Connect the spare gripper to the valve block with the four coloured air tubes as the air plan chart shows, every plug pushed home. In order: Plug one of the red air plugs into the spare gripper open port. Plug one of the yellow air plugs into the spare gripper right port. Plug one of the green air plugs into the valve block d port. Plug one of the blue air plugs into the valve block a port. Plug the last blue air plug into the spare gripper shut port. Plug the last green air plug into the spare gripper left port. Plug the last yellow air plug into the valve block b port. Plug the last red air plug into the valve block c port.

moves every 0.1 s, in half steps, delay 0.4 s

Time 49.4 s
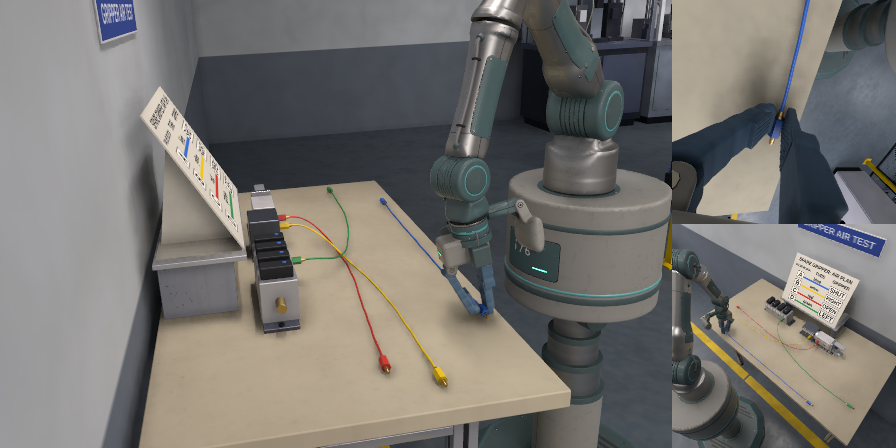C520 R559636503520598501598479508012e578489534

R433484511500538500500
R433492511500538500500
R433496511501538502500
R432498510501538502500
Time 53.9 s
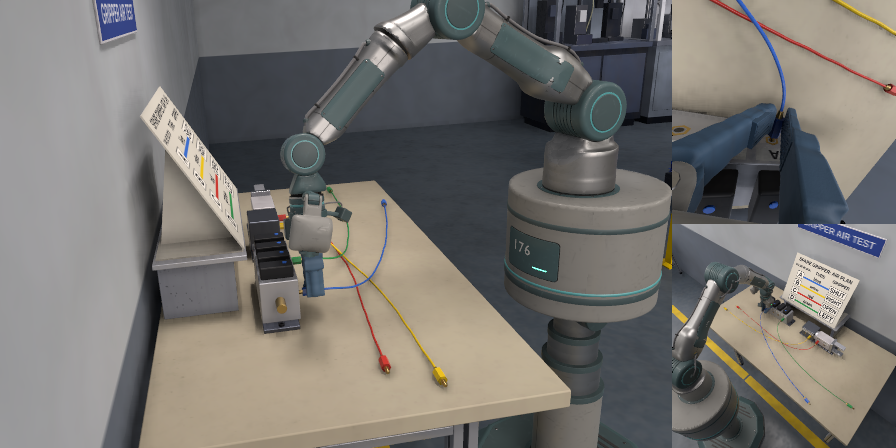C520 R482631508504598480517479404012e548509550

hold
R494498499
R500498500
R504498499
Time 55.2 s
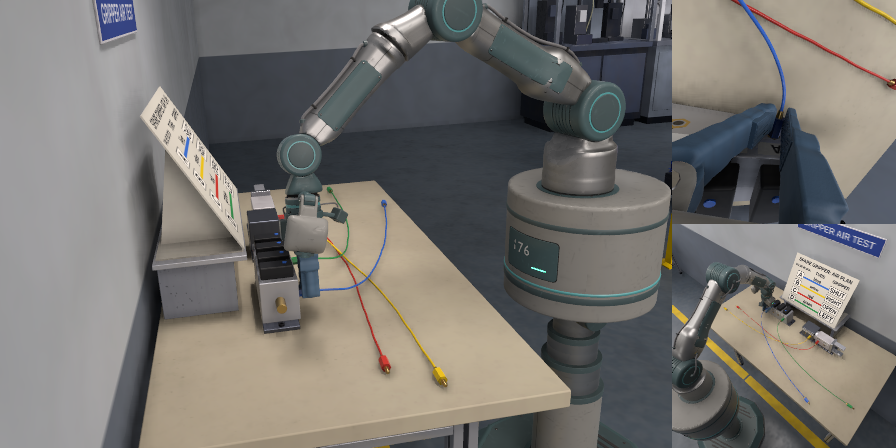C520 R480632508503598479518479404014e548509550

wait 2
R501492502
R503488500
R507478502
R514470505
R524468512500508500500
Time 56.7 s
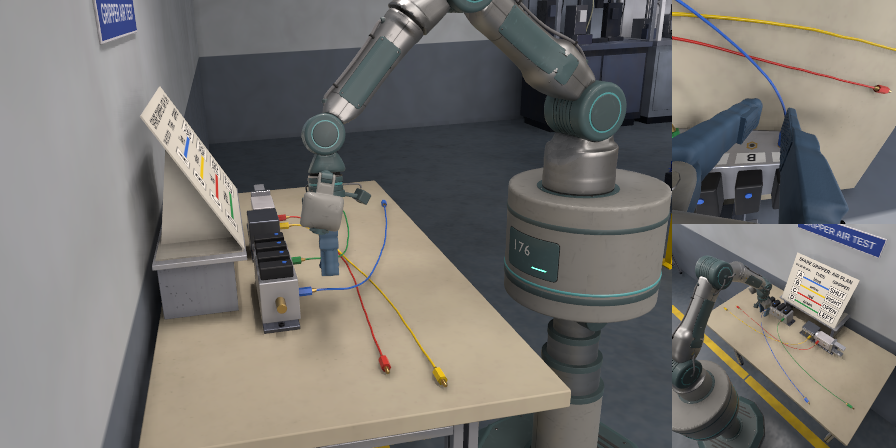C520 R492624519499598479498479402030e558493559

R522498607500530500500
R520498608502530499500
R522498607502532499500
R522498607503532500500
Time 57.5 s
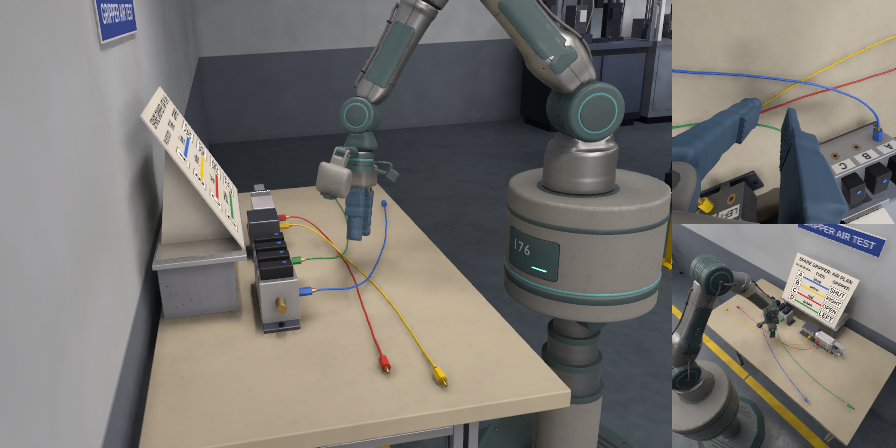C520 R504624565490598480454478414030e566483582

R523498608503532500500
R523498608503532500500
R520498608503532500500
R522498610502532499500
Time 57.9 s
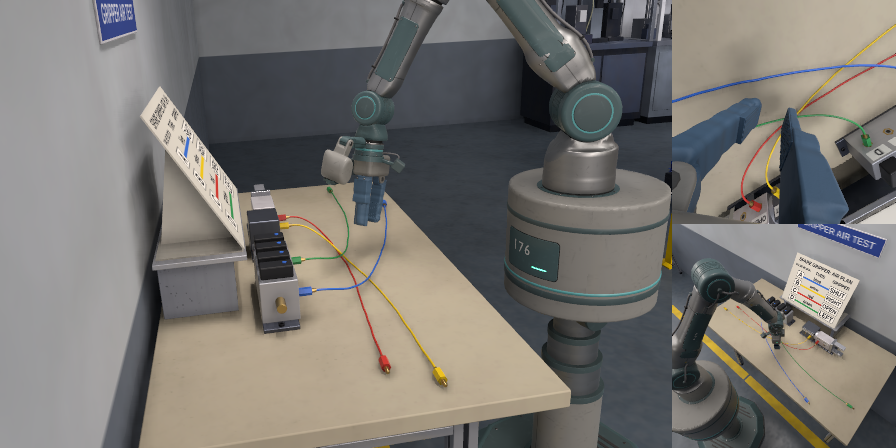C520 R508624588486598483435478427030e569481593

R522498610502532499500
R522500610503532500500
R522500610503532500500
R523502608503532500500
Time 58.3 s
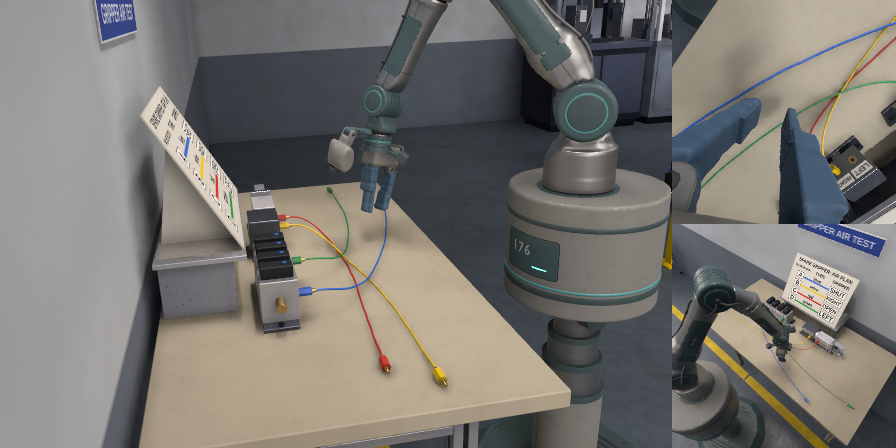C520 R513624610483598487420478444030e573480604

R522504607502532499500
R521510605502532499500
R519516599502532499500
R516518586503532500500
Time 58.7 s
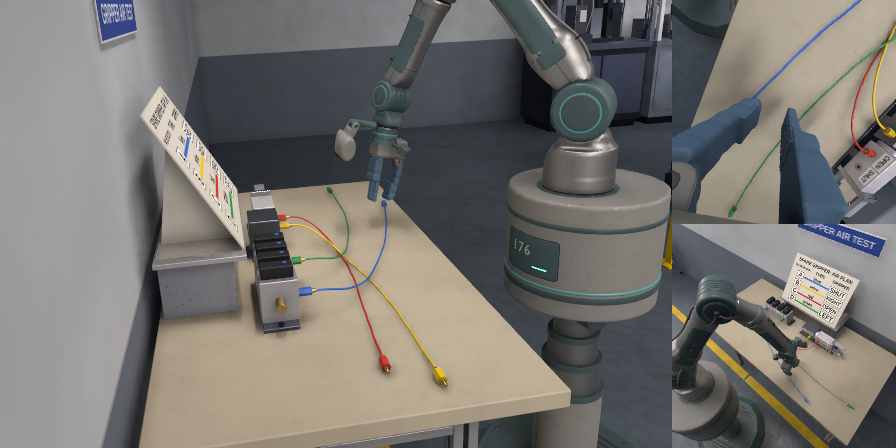C520 R517624631480598491410479462030e575481612

R514518570503532500500
R511516550503528500500
R507512532503522500500
R505504516503514500500
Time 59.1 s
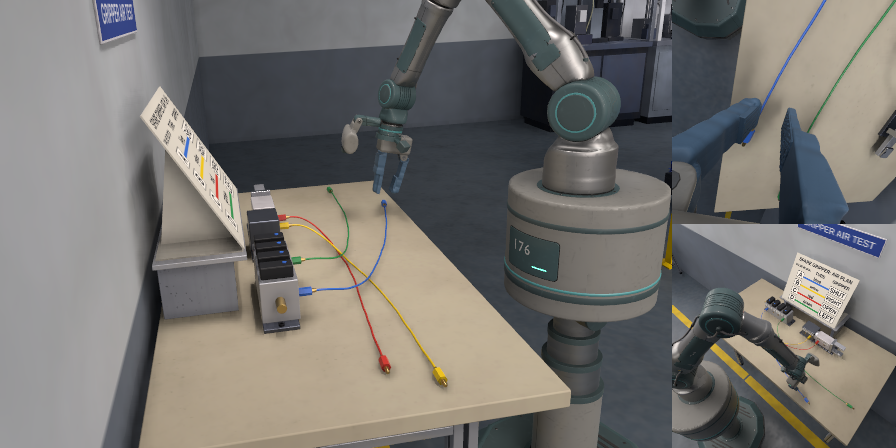C520 R522627655479598496403479487030e577485625

R505500506
hold
hold
R502498499
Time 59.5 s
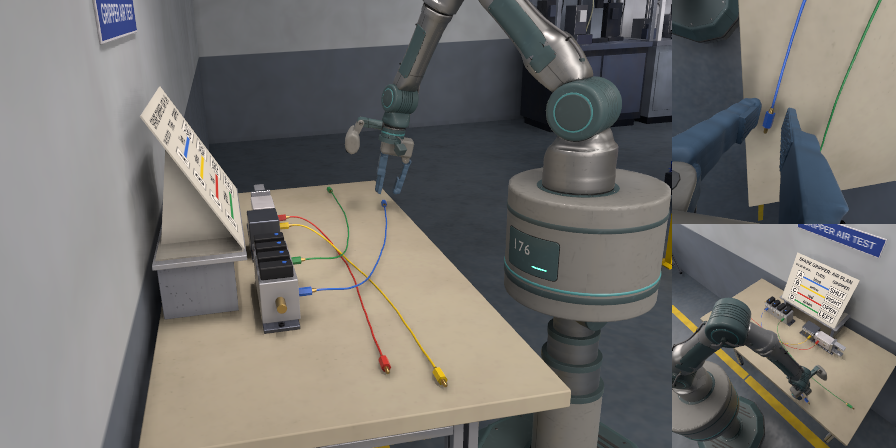C520 R523631664479598501402479505030e577488629

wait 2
R501518507499498498490
R501538514497496500500
R501546514498496501500
R502536509500496500500
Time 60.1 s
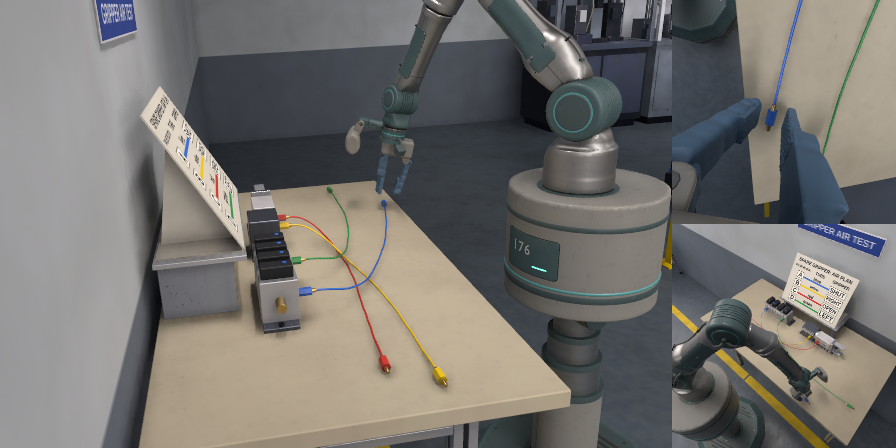C520 R523631665479598502402479506030e576488629

R504526502
R503520500
hold
hold
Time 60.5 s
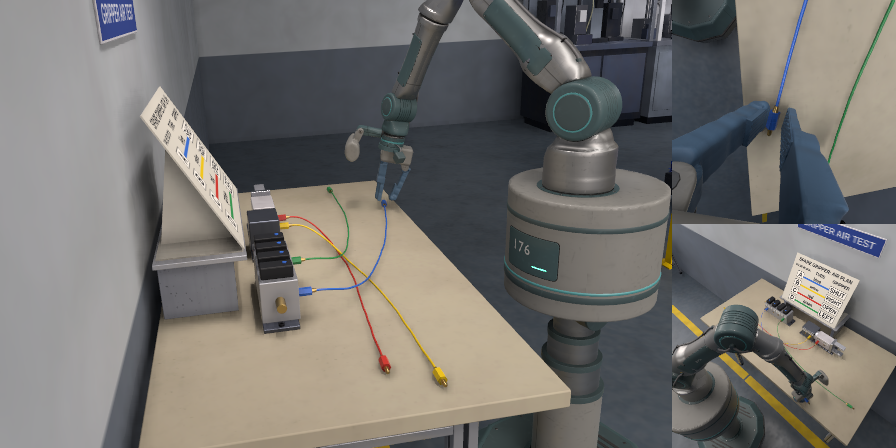C520 R523639667479598500402479503020e573494634

R502502499
hold
hold
hold
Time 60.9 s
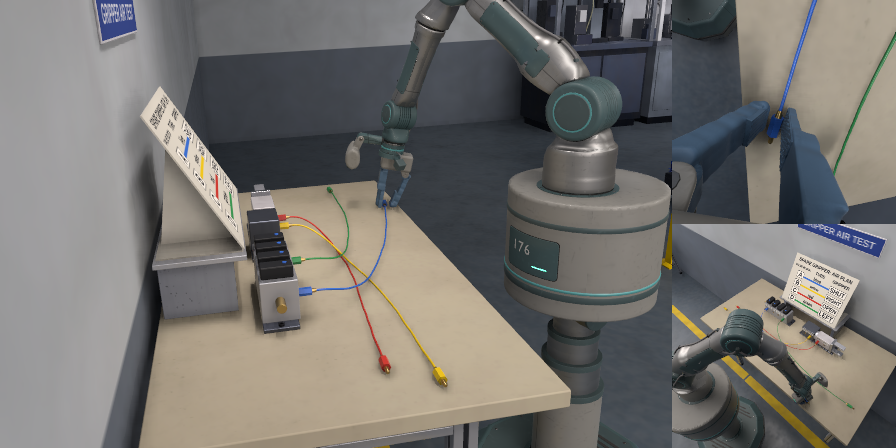C520 R524642667480598500402480503020e572496635

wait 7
R503498498
hold
hold
hold
R503490500
R503482500
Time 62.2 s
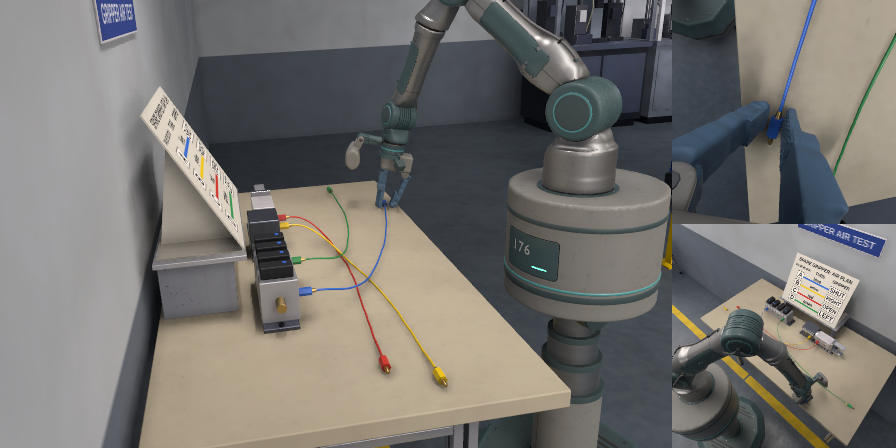C520 R523642667480598500402480503020e572496635

R503468500
R503458498
R503454498
R504462495500500500510
R503474488
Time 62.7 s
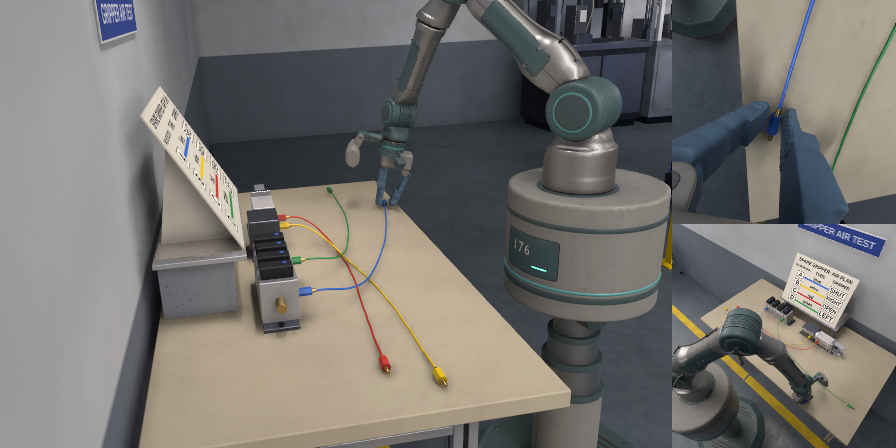C520 R523640667480598500402480503020e572495634

R503486480
R501494484
R501496492
hold
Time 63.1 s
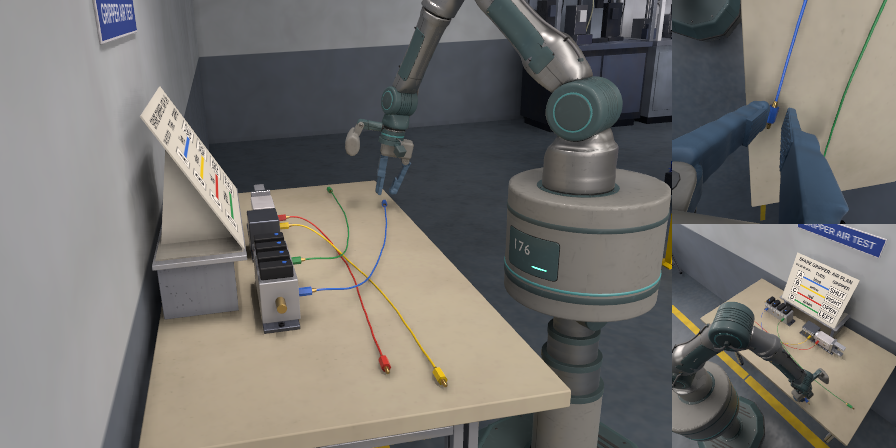C520 R524631666480598500402480503030e576489630

hold
hold
hold
hold
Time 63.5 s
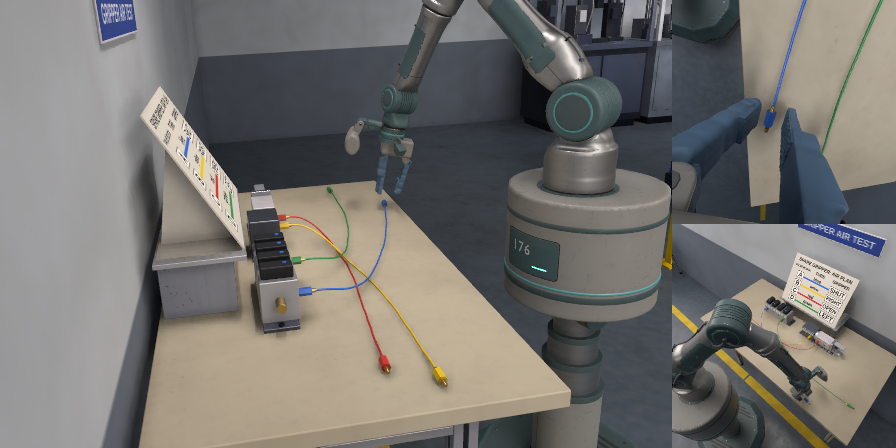C520 R523631664480598500402480503030e576488629

R503520510501500502490
R502540519501502502500
R503546518
R503536510
R505528504501500502500
R503520500
R504510499
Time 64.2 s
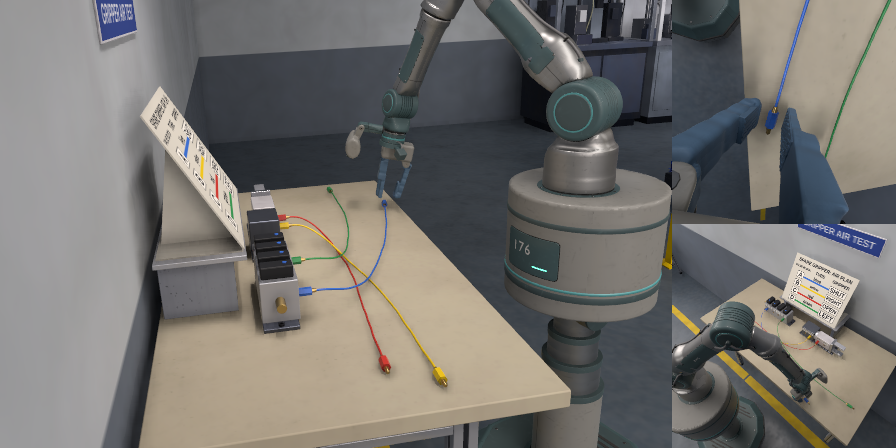C520 R523637666480598501402480503024e574493633

hold
R503504498
hold
R503504498500500500480
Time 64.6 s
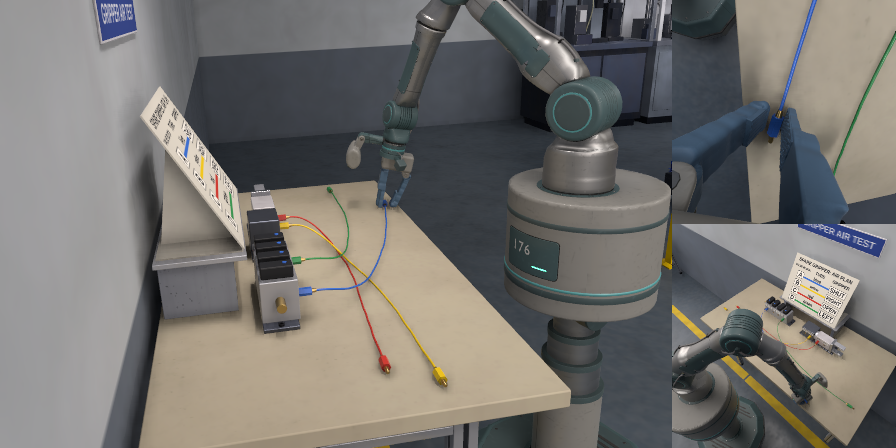C520 R524642667479598501402479503020e572496635

hold
hold
hold
hold
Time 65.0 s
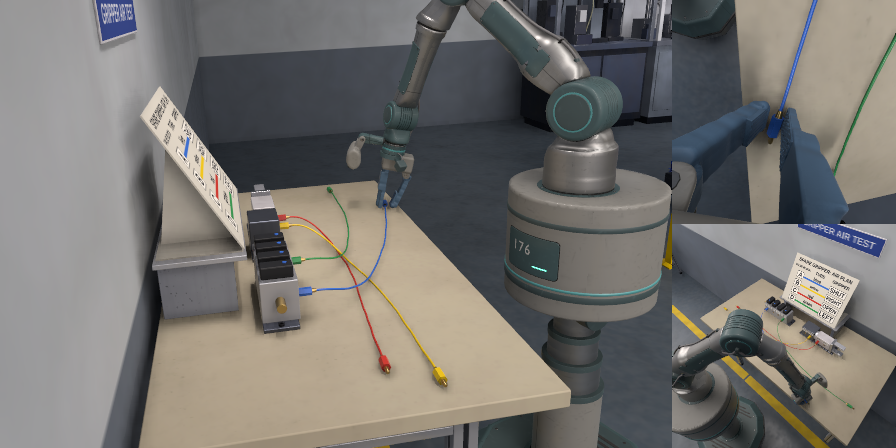C520 R524642667479598501402479503020e572496635

hold
R503498498
R502490499500498500500
R499470496500486500500
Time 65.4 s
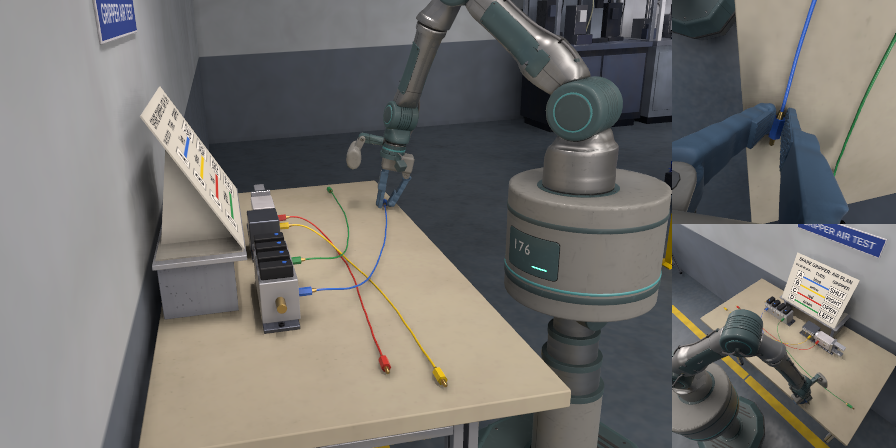C520 R524642667479598501402479503012e572496635

R497450492500474500500
R488440484500466500500
R474440477500462500500
R464452470500460500500
R459468463500460500500
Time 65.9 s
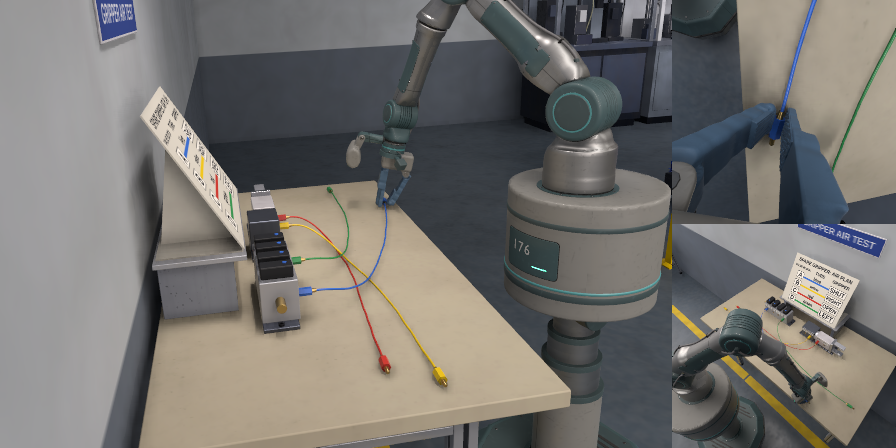C520 R523638667479598500402479497012e574492633

R455482461498460501500
R454490460498460501500
R454496460498460501500
R454498460500460500500
